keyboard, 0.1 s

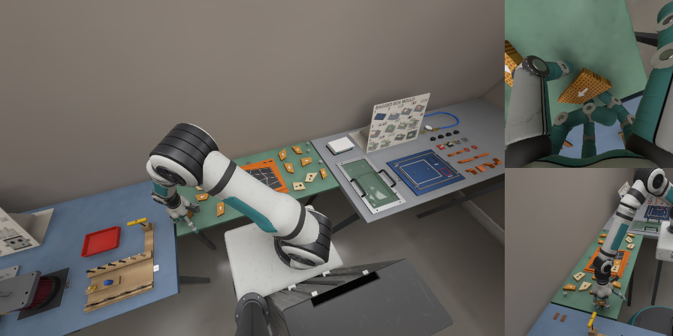R -338 847 283, 0 100 0, -92 0 -39, 49, tips 0 -49 146, 111 -36 130, 14 20 147, -14 20 147, 20 7 93. Base. Camera 867, 0 83 56, 100 0 0

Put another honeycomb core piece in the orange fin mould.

> x8 thumb 0 6 1
